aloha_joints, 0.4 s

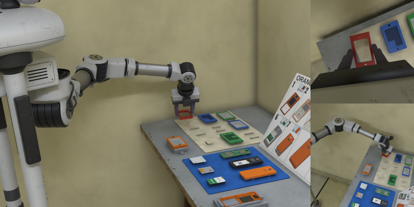R joints -49 96 104 73 108 78 -92, 889 241 63, 21 42 -89, 90 -44 0, 55. Torso joints 637. Base. Camera -155 -1206 703, 50 81 -32, 83 -55 -7
[-0.854, 1.675, 1.816, 1.267, 1.889, 1.359, -1.598, 0.50, 0.637, 0.000, 0.000, 0.000]

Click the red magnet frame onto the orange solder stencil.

[-1.050, 1.701, 1.789, 1.561, 1.902, 1.150, -1.212, 0.39, 0.637, 0.000, 0.000, 0.000]
